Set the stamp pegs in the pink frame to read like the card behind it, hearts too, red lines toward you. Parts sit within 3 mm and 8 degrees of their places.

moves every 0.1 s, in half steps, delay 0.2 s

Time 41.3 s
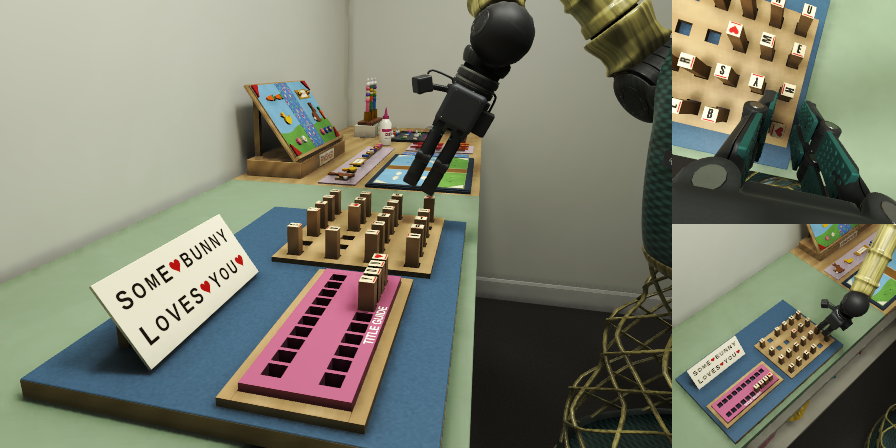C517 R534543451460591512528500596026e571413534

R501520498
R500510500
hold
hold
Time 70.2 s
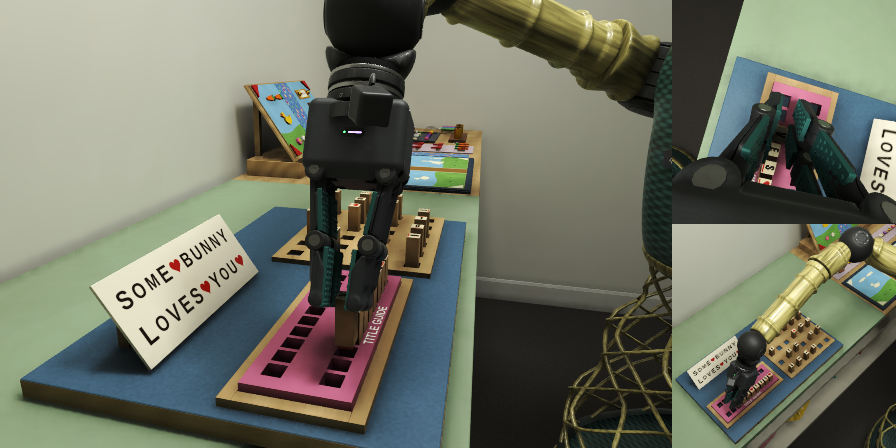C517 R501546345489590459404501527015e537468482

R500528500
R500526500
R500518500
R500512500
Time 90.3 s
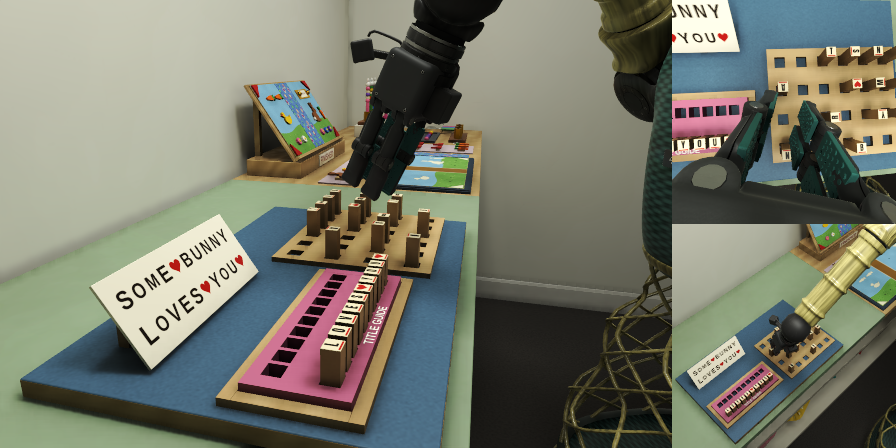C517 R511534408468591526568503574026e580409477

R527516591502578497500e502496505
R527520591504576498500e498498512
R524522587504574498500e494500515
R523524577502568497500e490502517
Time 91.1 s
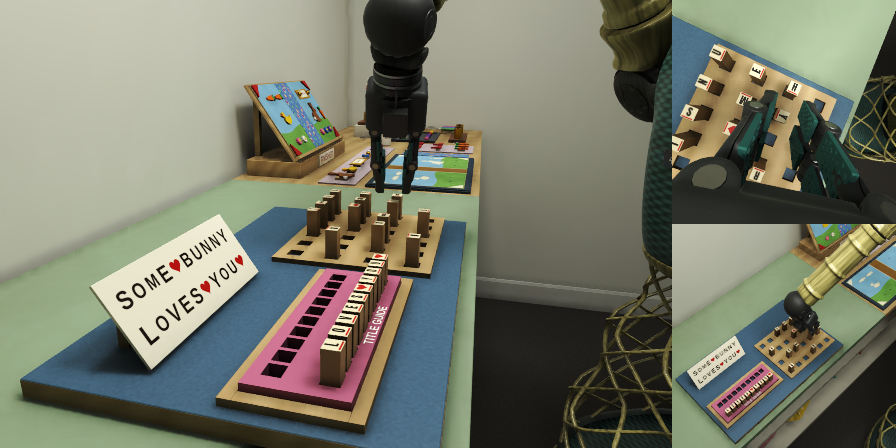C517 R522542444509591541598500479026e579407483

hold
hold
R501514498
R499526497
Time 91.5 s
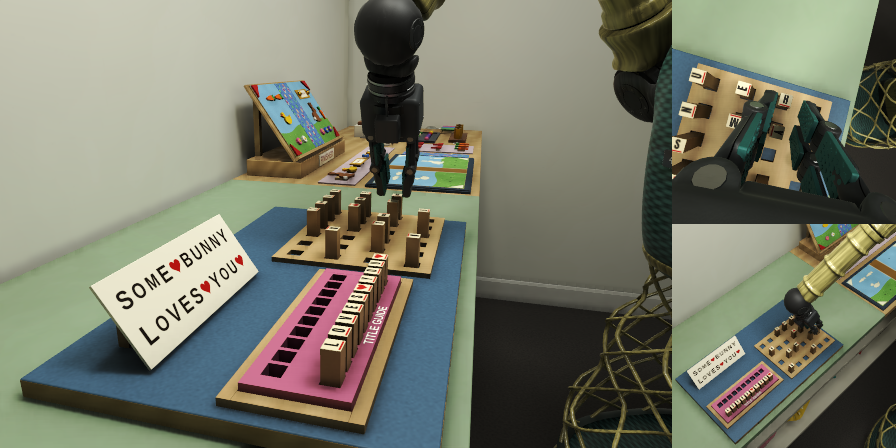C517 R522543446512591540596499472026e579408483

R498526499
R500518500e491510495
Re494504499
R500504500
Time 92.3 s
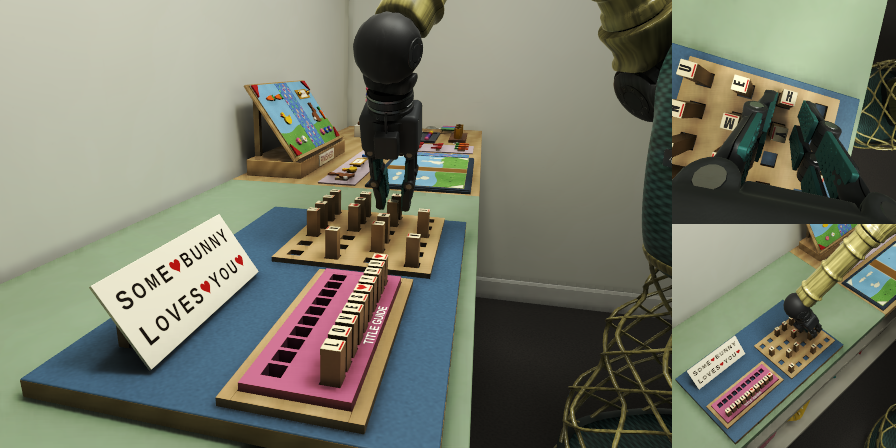C517 R522549446512591541596499473026e576410481

hold
hold
R500496500
R501476498500496500500
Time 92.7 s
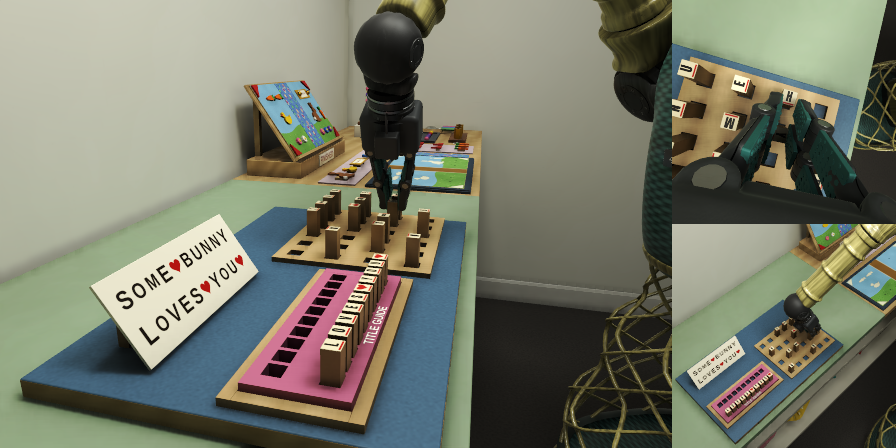C517 R522549446512590541596500473015e577410480

R499454493500490500500e519480520
R490438478500466500500e523478520
R481436461500438500500e524478514
R474446448501420498500e520482509
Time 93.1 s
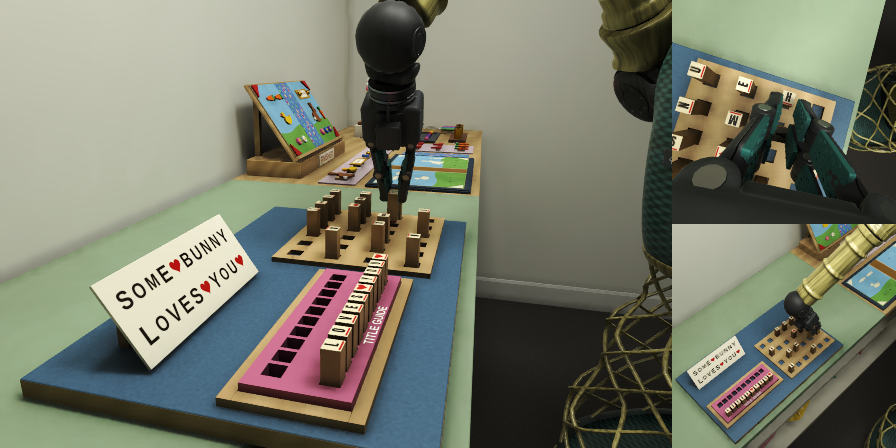C517 R522542445509590542598500479015e580407483

R472460440501412498500e511488513
R470476439498408499500e501494519
R471482438498406499500e493498528
R472486436498404499500e485502538
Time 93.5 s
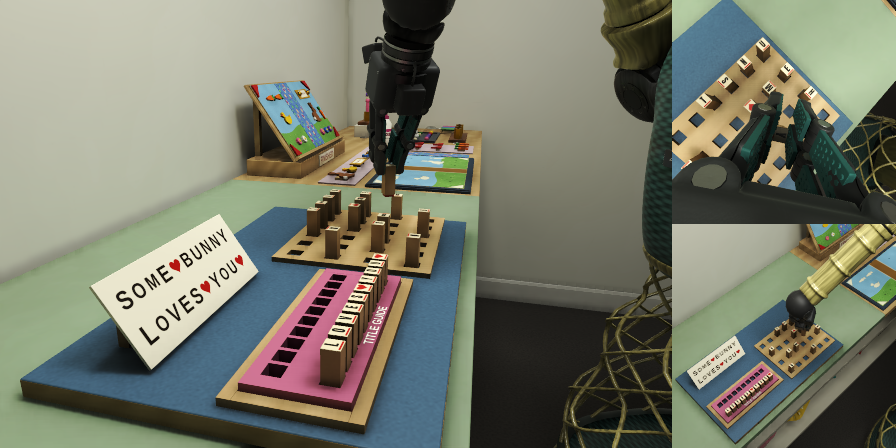C517 R516531433485590540592499539015e583404486

R473492434497404501500e474510545
R474496432497404501500e465516554
R475498431498404499500e455526559
R478500430497404498500e444540567
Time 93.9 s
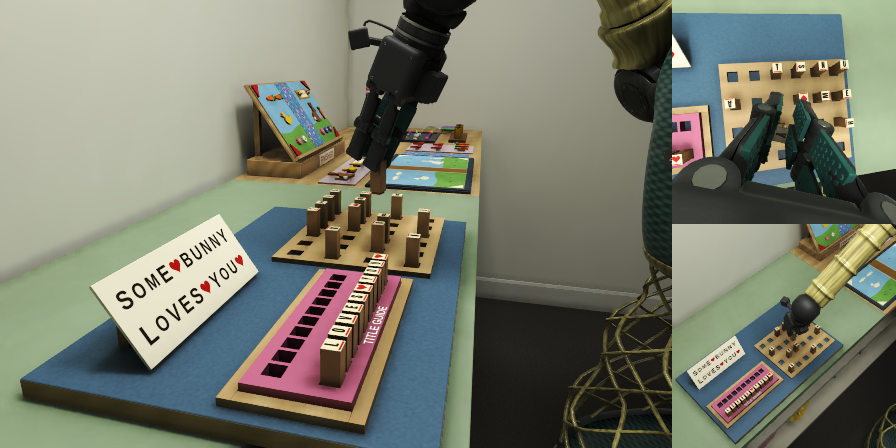C517 R510529419463591519544499590015e578406495

R478504433497404498500e432552572
R479506435497408498500e425566572
R483508437496410500500e420580567
R485510441496416500500e422592561
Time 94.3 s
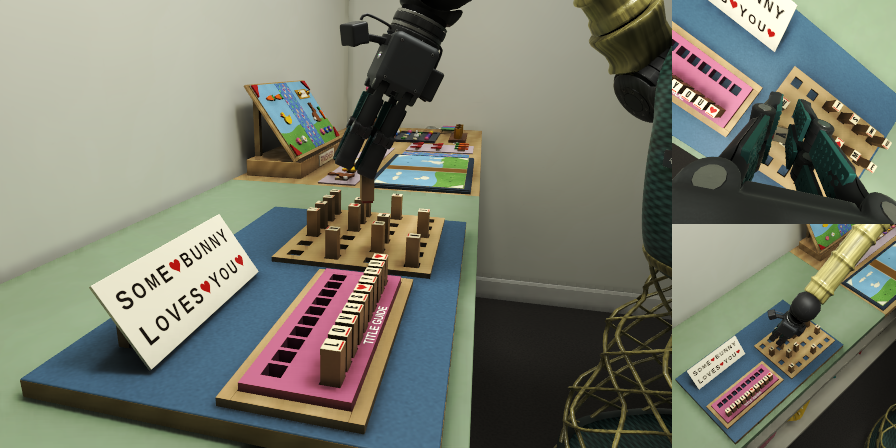C517 R505528404461591490474499597015e564417508

R486510444497420498500e423600551
R487512446497422498500e425610538
R488518447497424498500e429616524
R490522457497436498500e441604510
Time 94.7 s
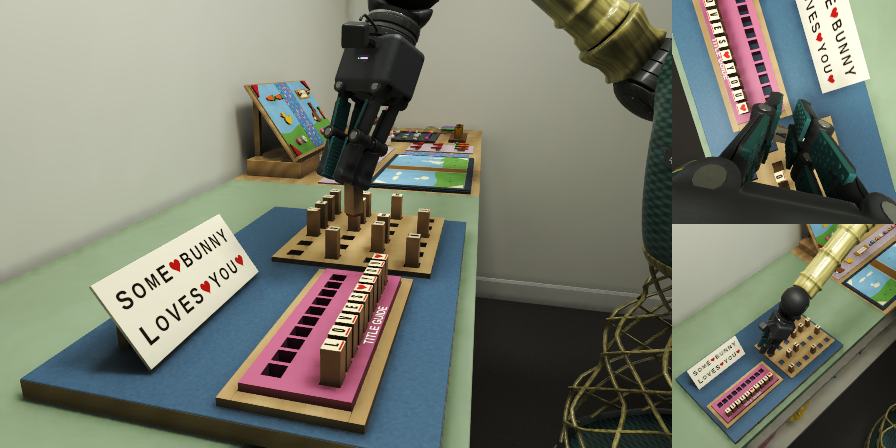C517 R501530392475591468422501563015e548437518

R494526474497460498500
R500524488497482501500
R502512497499494502500
hold
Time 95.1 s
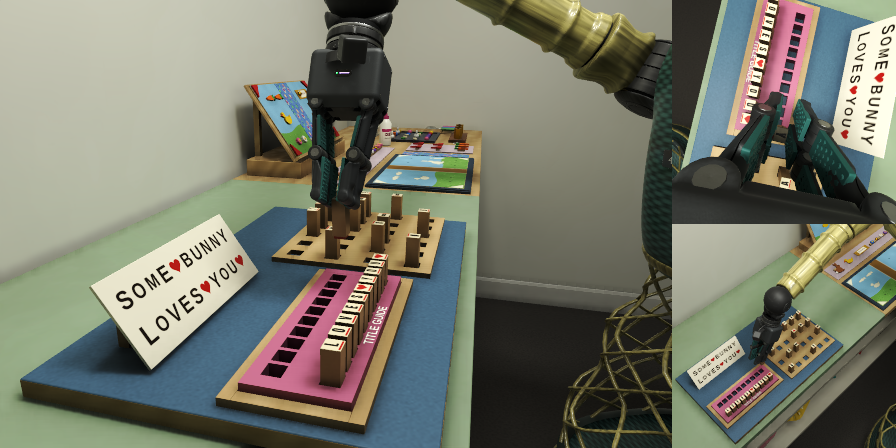C517 R499535384490591459404503528015e539453519

hold
hold
hold
R499516497499500502500
R498534496500500504500
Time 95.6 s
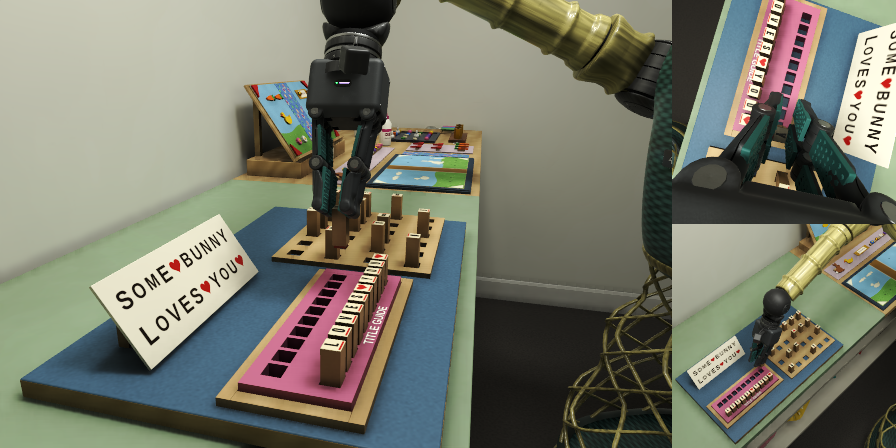C517 R500535384490591459404502527015e539453519

R498544496
R500540500e491518495
R502532501
R500526500
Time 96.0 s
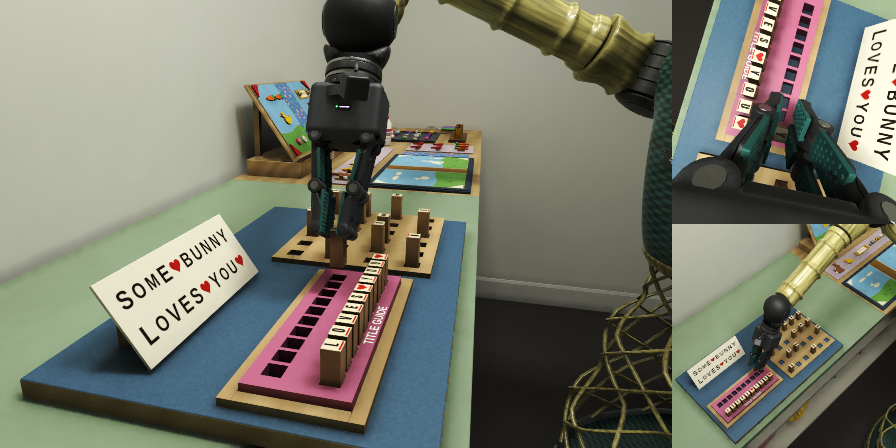C517 R499544383489590459404500527015e538456518

R501526498
R500532500
R500532500
R500526500
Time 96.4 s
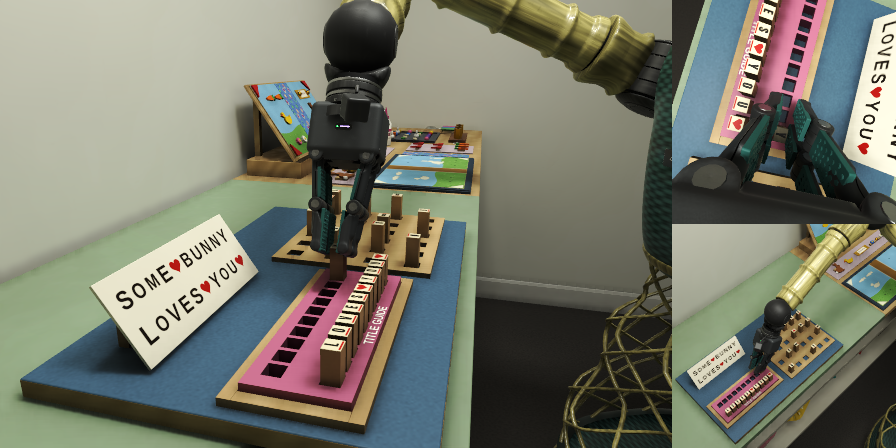C517 R499548384488590458404500527015e537457517

R500512500
R501506498
R501504498
hold
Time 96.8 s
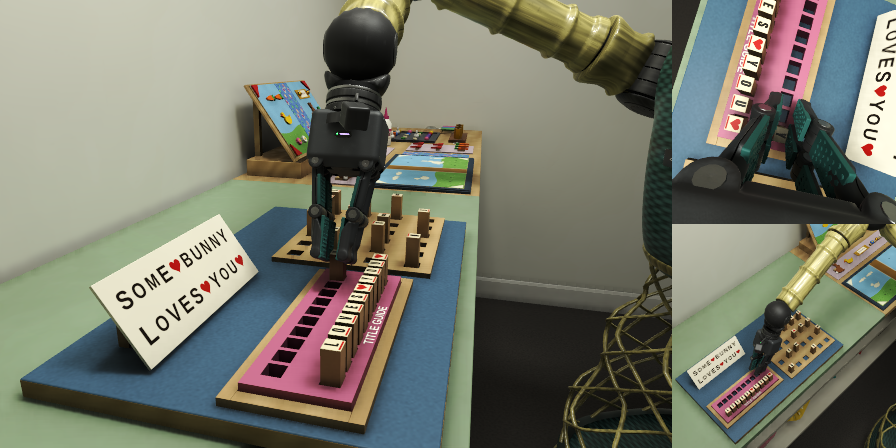C517 R499549384488590458404500527015e537457517

hold
R500500500
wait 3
R500500500500500500511
hold
hold
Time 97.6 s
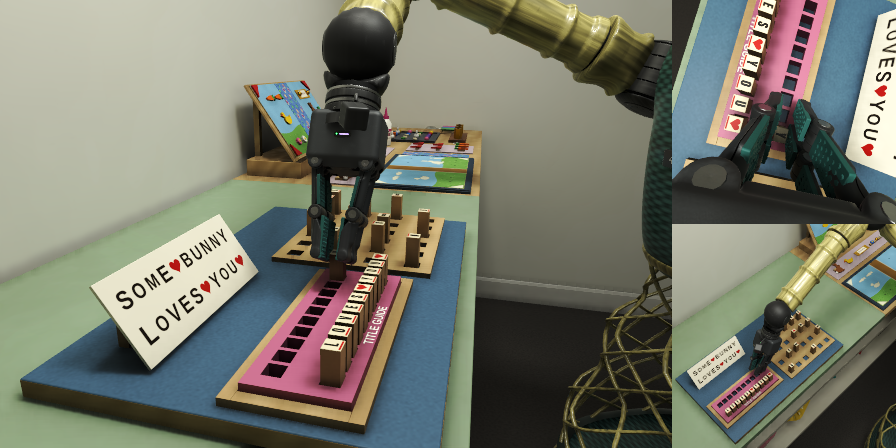C517 R499549384488590458404500527016e537457517

hold
R502492501
R502470504
R501450519
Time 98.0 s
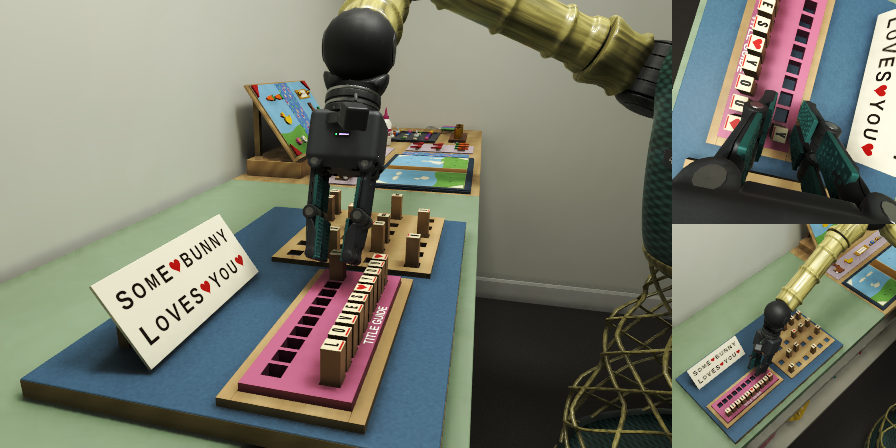C517 R499548384489590458404500527026e537457517

R497436554e515476559
R494440588e519482591
R493460613e521490609
R494482621e523500614
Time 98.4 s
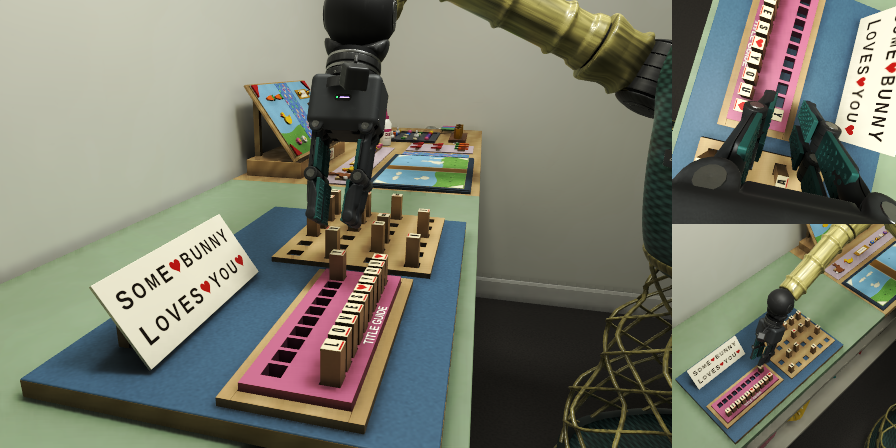C517 R499536395488590458404500527026e541452529

R493500622e525508613
R492512624e527518610
R492518624e529524606
R495524619e531526600
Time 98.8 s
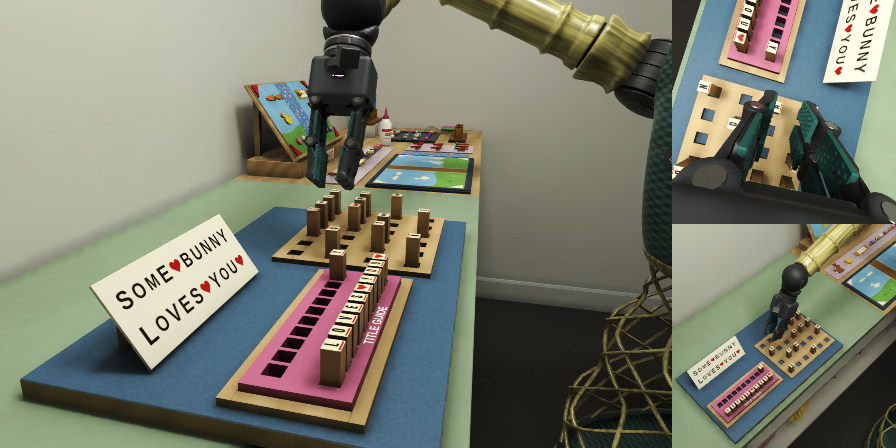C517 R497535421488590458404500527026e546453553

R495530605e529530587
R495532587e525526569
R495528557e517520544
R499520530503500499500e507512520
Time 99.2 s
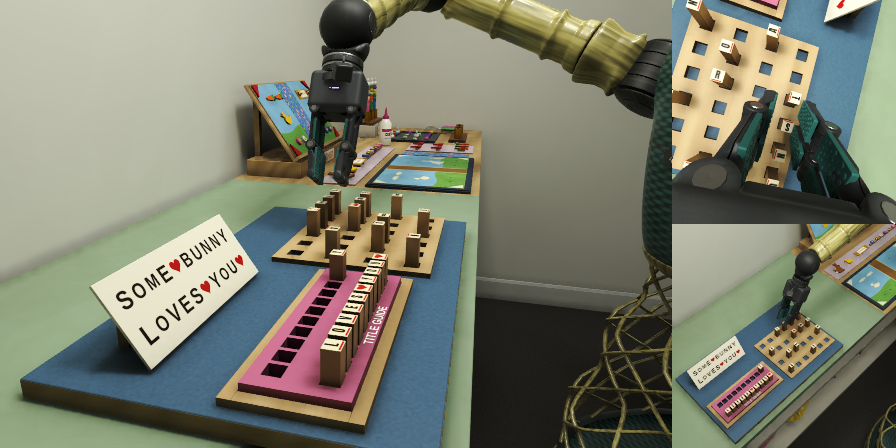C517 R496541444488590458404500527026e553459573

R501510510
hold
hold
hold
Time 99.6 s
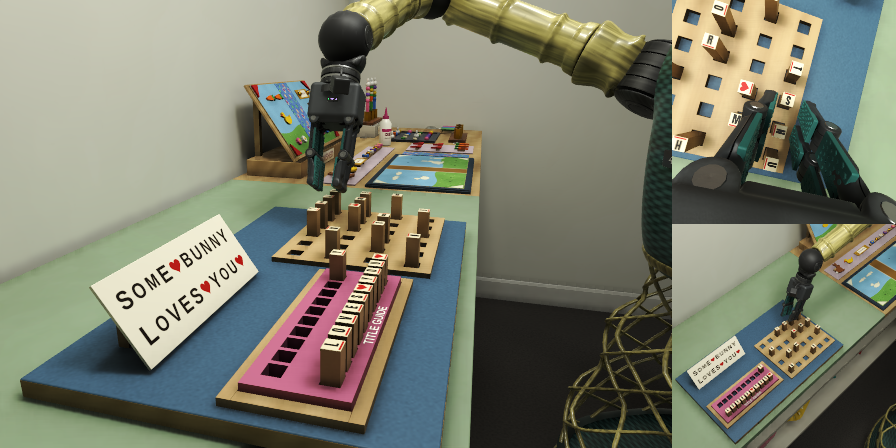C517 R496543448489590459404500527026e554461576

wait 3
R501500498
hold
hold
R499512497
R497524498
R497524498
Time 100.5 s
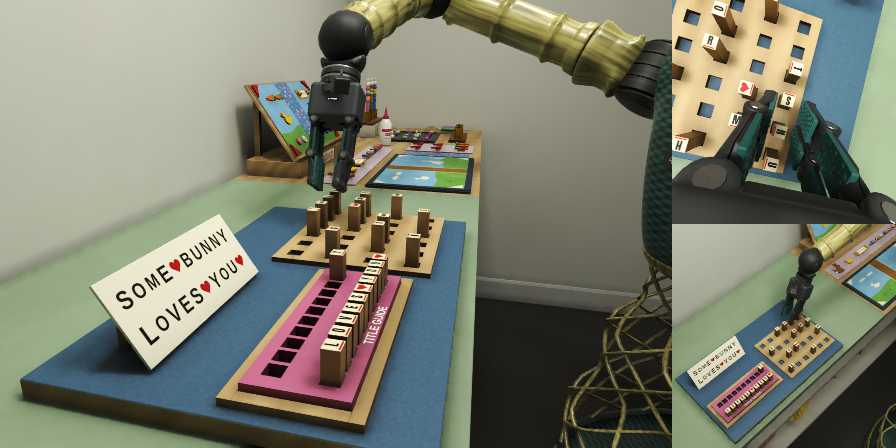C517 R496544448488590459404500527026e554461575

R500516500
R503508499
hold
hold
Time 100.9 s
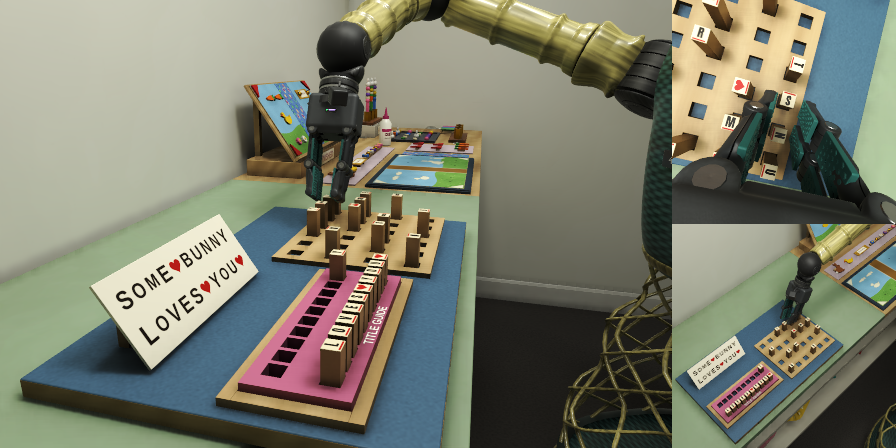C517 R496548448489590459404500527026e553462575

R500500500
R500500500500500500482
hold
hold
hold
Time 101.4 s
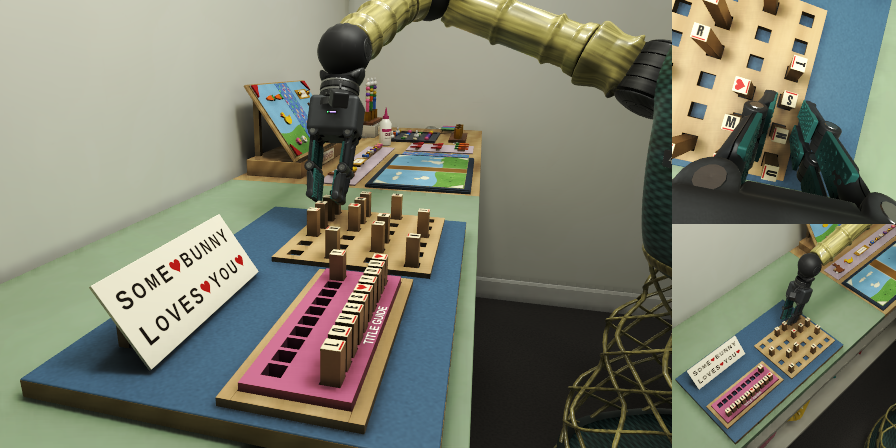C517 R496548448489590459404500527020e553462575

R500496500
R501476498
R499452493e506486501
R502428471e503474483
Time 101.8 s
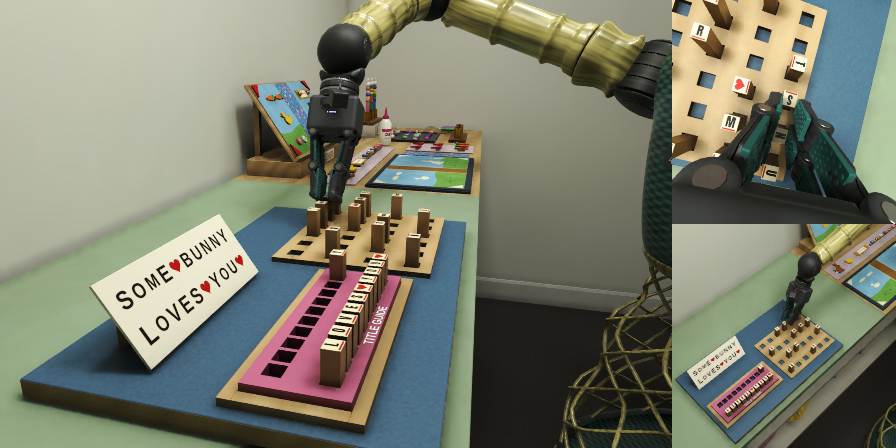C517 R496548448489590459404500527015e553461575

R504416445e497462461
R504428415e485458434
R504446396e475462415
R503468385e470472403
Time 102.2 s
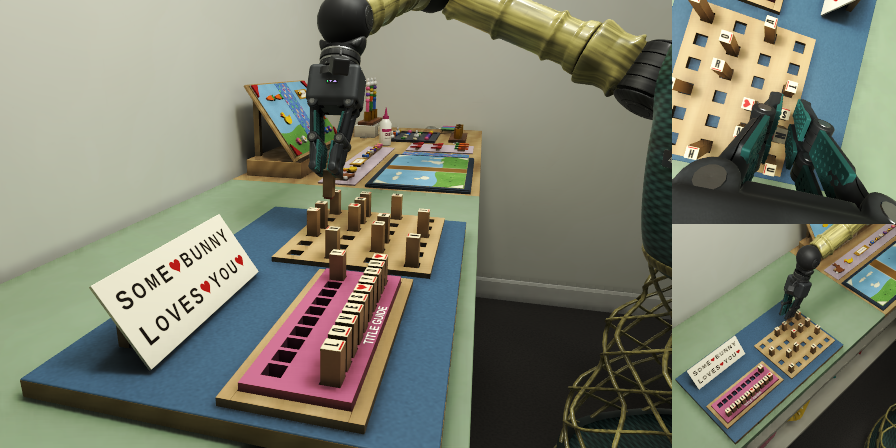C517 R496532439489590459404500527015e552454567

R504482380e469482397
R505496378e471488394
R505502378e474492391
R505512378e475500389
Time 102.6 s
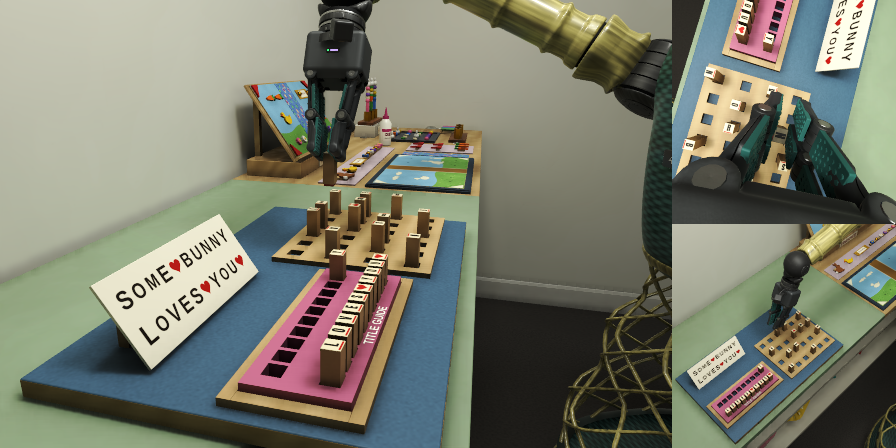C517 R496526414489591460404500527015e545449544

R505518381e479506391
R503524394
R503528410
R502530444
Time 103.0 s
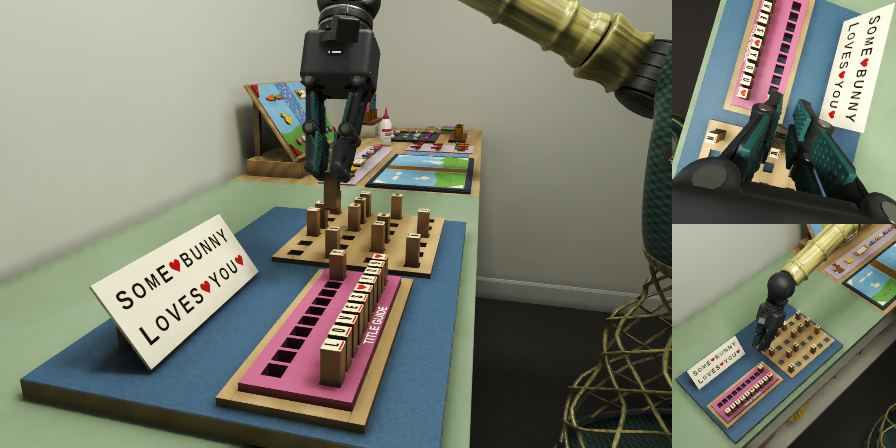C517 R497529389489591460404501527015e541450520

R499528477
R499516497
hold
hold
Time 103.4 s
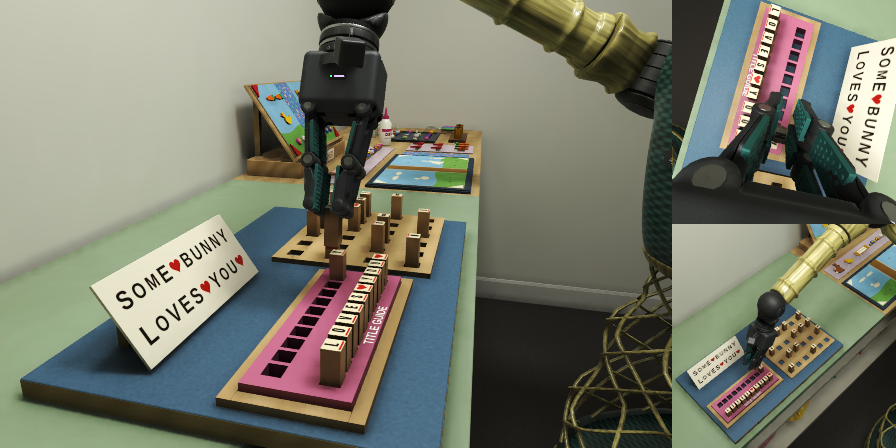C517 R497535378489591459404500527015e540452512

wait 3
R500500500
hold
R499502502
hold
hold
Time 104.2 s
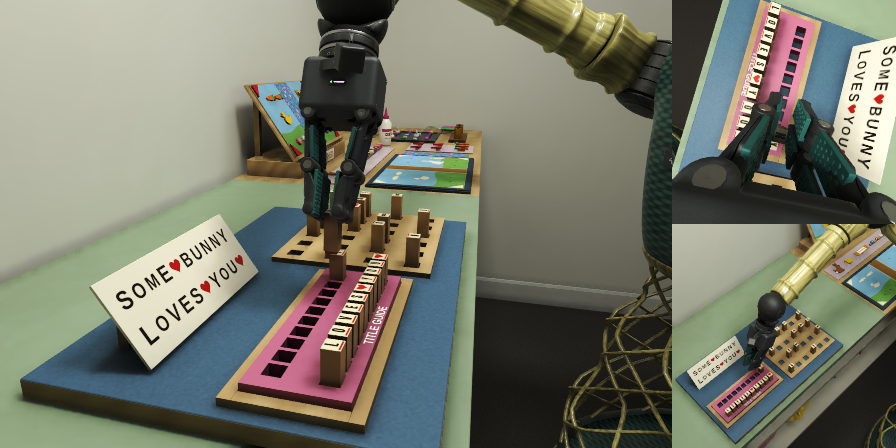C517 R498535378489591459404500527015e540452513

hold
R501516498499500497500e491520504
R501536498498500495500
R500546500
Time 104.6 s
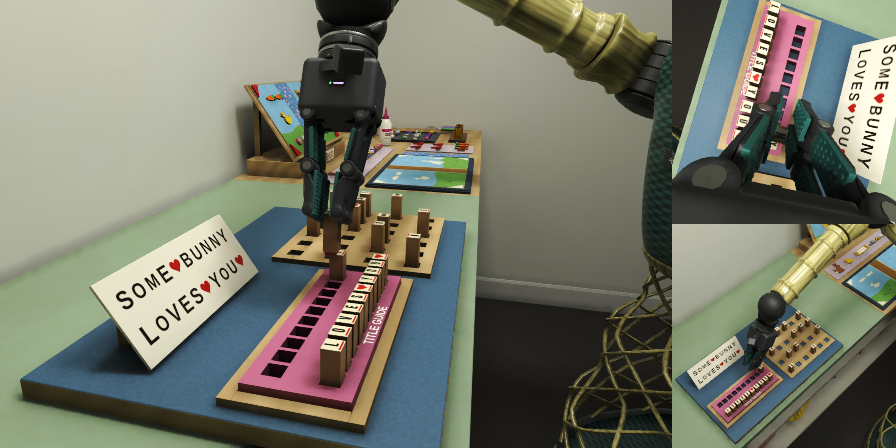C517 R498536378489591459404501527015e539453513

R500540500
R502530501
R500526500
R500526500
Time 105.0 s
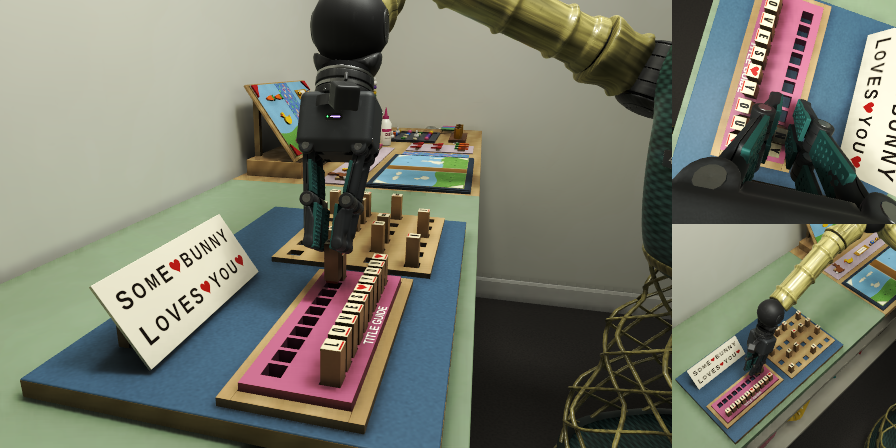C517 R498545378491590458404503527015e537458512

R501530498
R501528498e494516499
R500520500
R500512500
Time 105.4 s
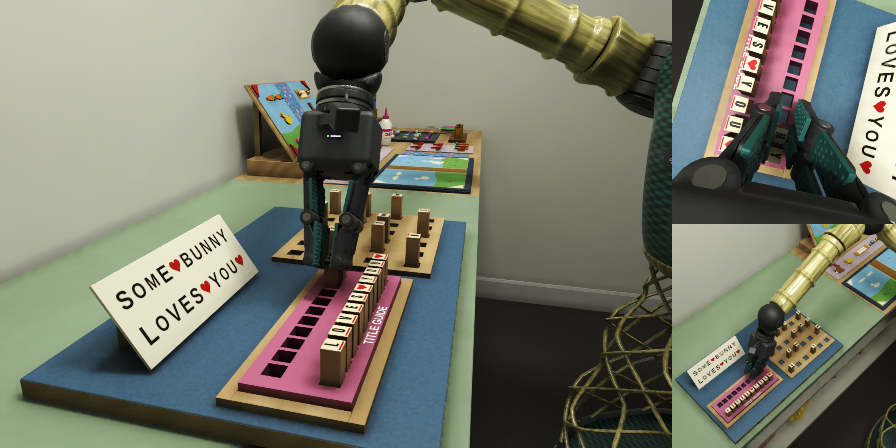C517 R498549378490590458404502527015e536459511

R500504500
hold
R500502500
hold
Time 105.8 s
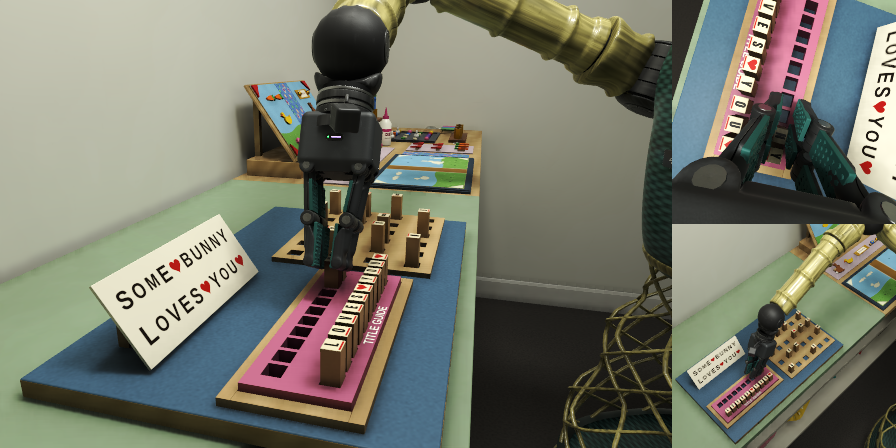C517 R497549378491590458404503527015e536459512

hold
R500502500500500500511
hold
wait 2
R502486501
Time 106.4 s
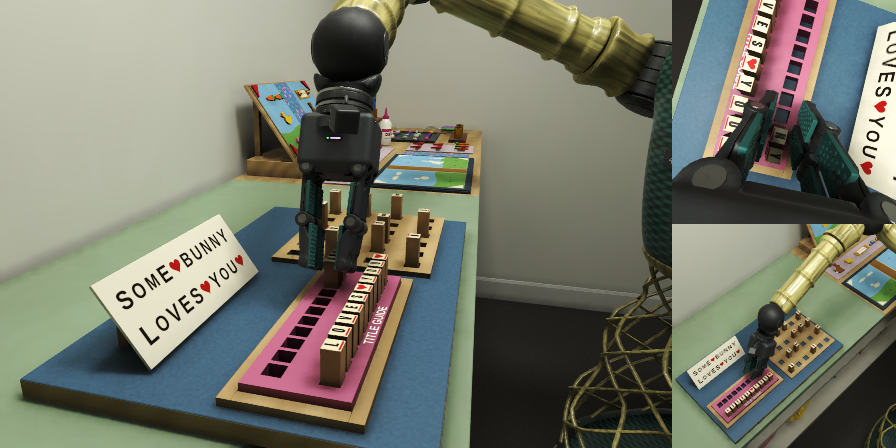C517 R497549378491590458404503527026e536459512

R502464501500504500500
R504442505500522500500e523446499
R511432513500550500500e546402487
R515438518500570500500e568376470
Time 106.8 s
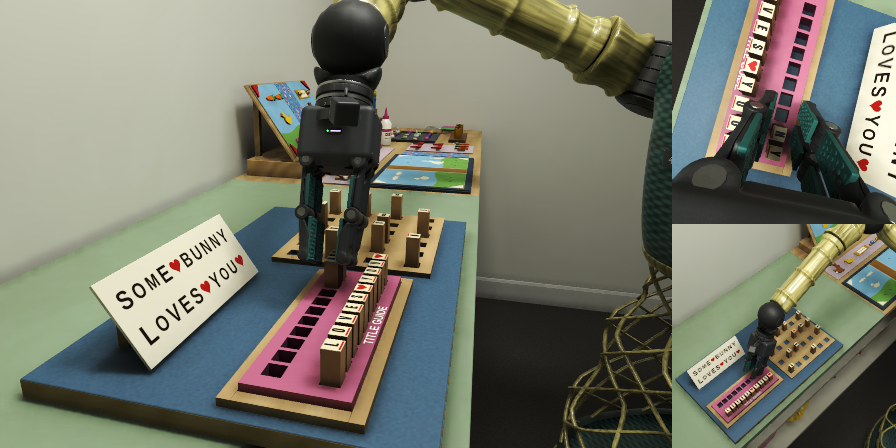C517 R497544379490590458405503530026e539454512

R518456522500576500500e579378450
R517474523501578498500e580392435
R516486525501582498500e584404421
R517490526503586499500e586416409
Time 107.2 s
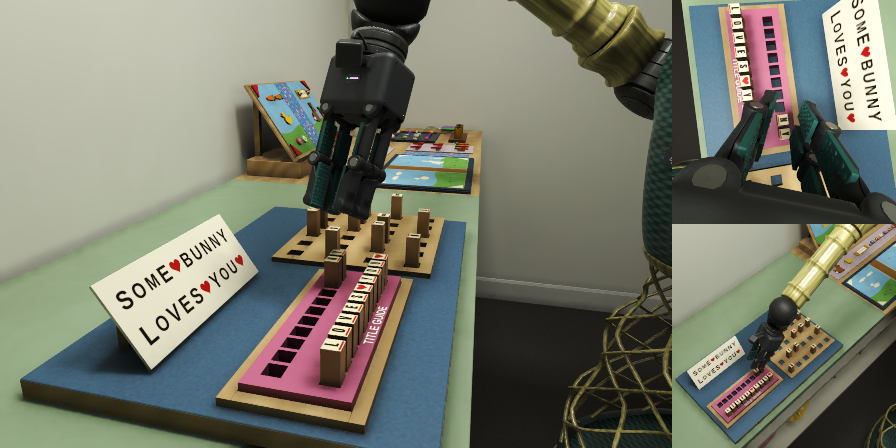C517 R501533383471590468432504573026e554428503

R524496527503592499500e587434400
R526500531501600498500e583450393
R530506533501606498500e574468395
R532510532503608499500e559488400
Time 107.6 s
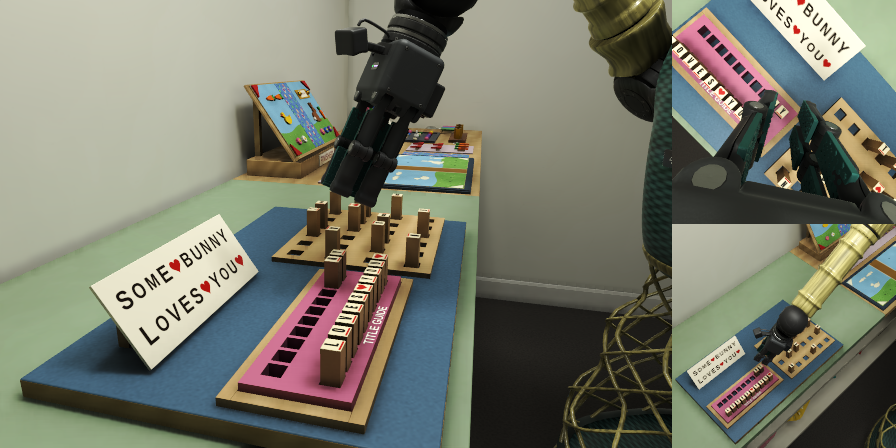C517 R505532389459591493491504600026e573413483

R535516531504608498500e543504407
R536520530502608497500e522516425
R539522529502608497500e488530456
R539526529504608498500e478534469
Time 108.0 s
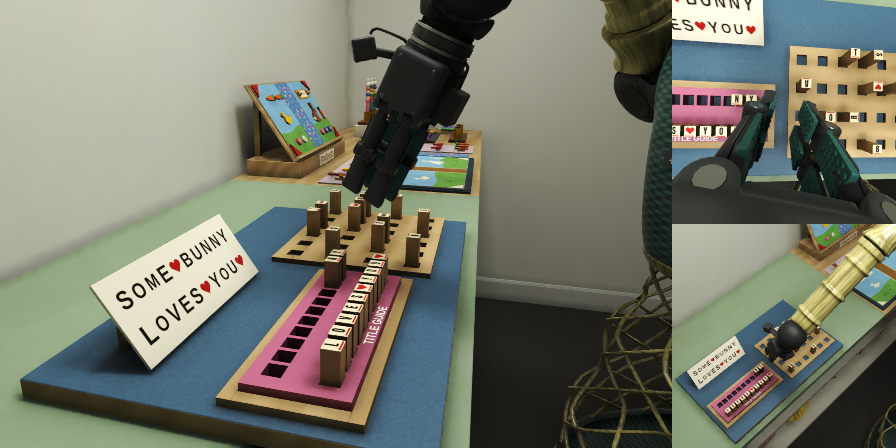C517 R512534396468591525566503576026e582412464

R536530525502602497500e473534478
R536530518502594497500e473530487
R531528515502578497500e477526492
R519524511502552497500e485518494
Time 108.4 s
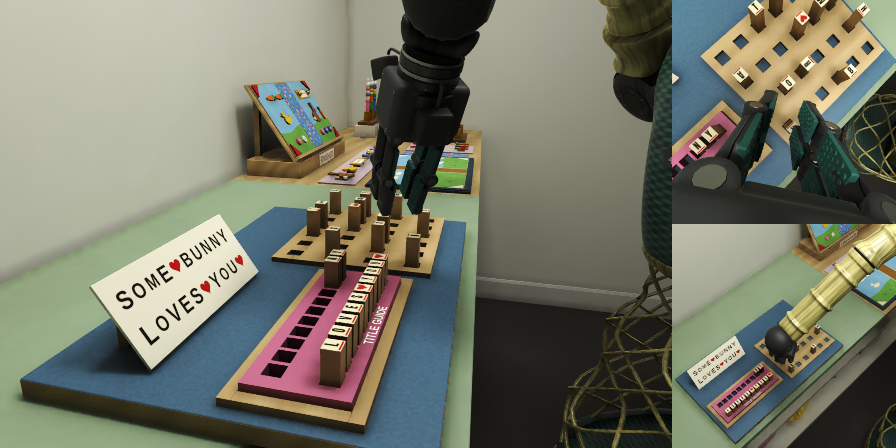C517 R520539402496591541600501508026e578419459

R513518505501530498500e490512497
hold
R502502501
hold
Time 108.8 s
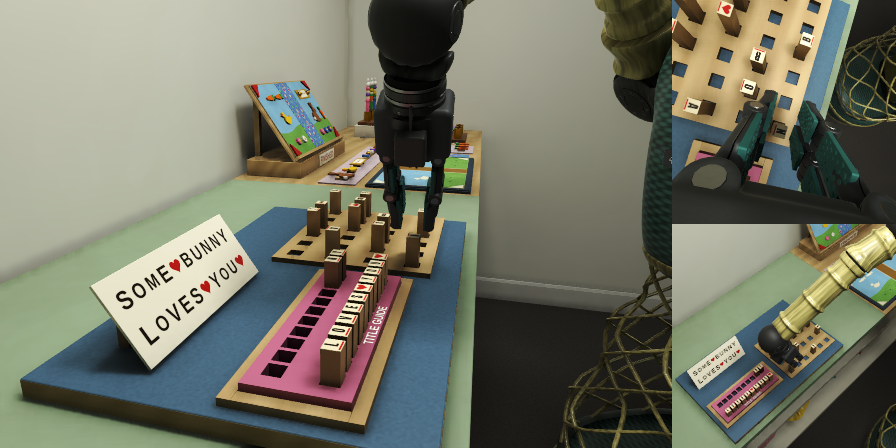C517 R524544404512590541596500473026e576421459

R500500500500500500500
R500504500
R502516501
R503524502
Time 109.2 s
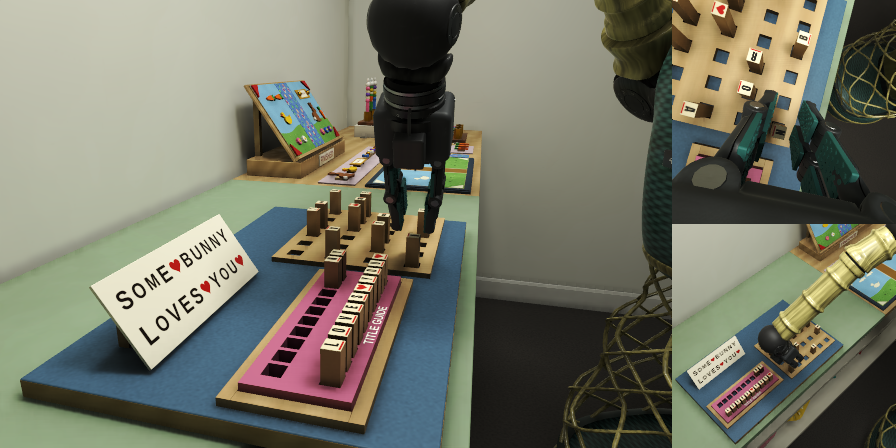C517 R524544404512590541596500473026e576421458

R502522501
R500514500
R501506498
hold
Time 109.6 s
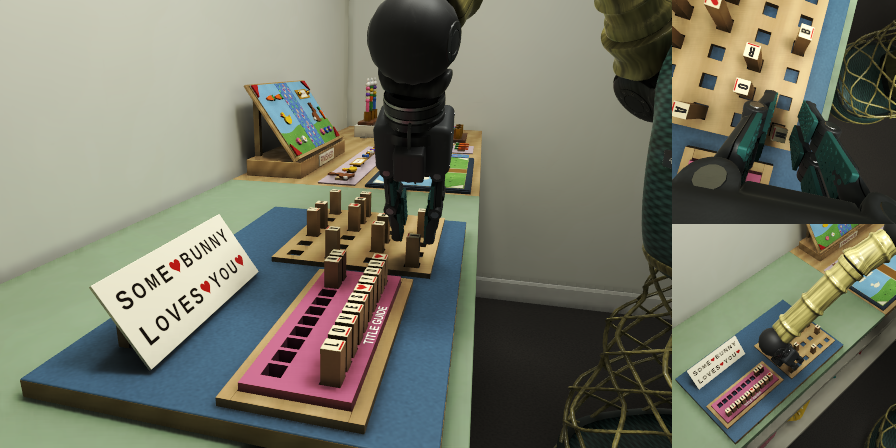C517 R524548404512590541596500473026e575423457

hold
hold
R500500500500500500482
hold
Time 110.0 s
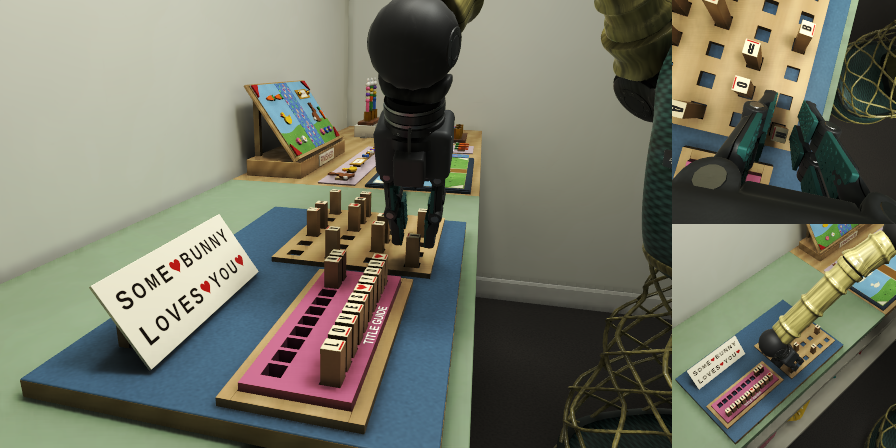C517 R524549404512590541596500473026e575423457

hold
hold
R500492500500498500500
R498470499500494500500e505488512
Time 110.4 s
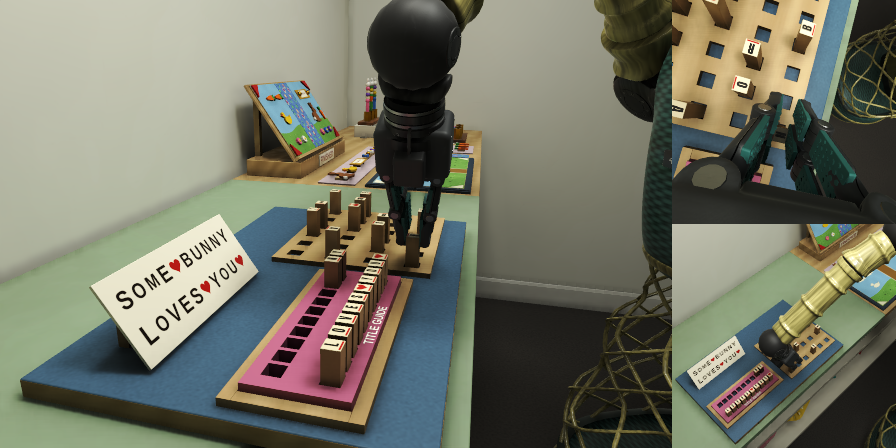C517 R524549404512590541596500473015e575423457

R493450496500480500500e512480516
R480440486500448500500e514476515
R470444476500420500500e514478515
R464458470501404498500e510480519
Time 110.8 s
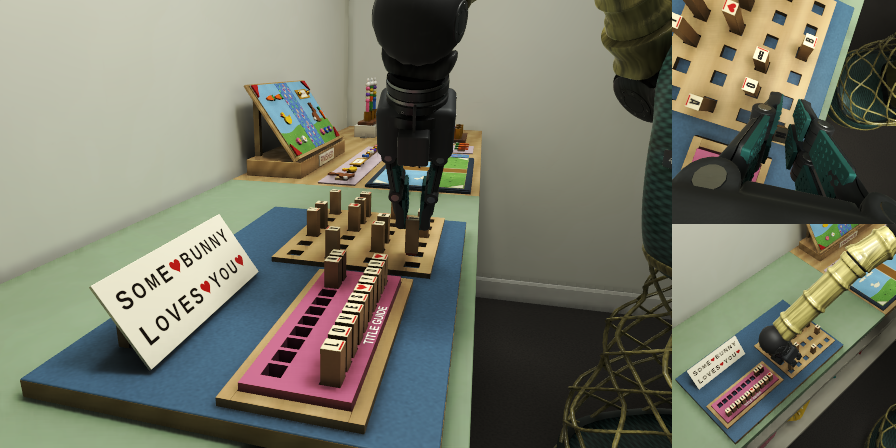C517 R522540403503591542600500492015e577419460

R462472469500398500500e502484529
R460478466500396500500e492484542
R462482462500394500500e482488552
R464488461500394500500e472494565
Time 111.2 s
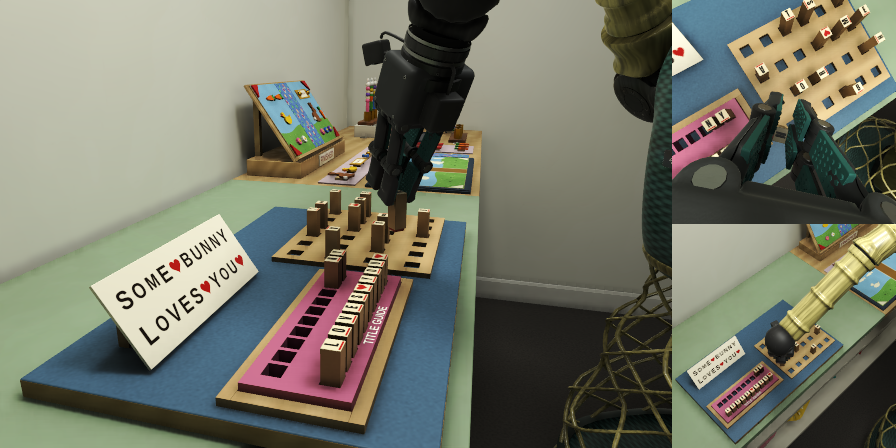C517 R513532396474591534578499562015e577416466

R464492461497392501500e462504575
R466494462498392499500e449516586
R471496463498396499500e436532592
R472500464497402498500e430548591
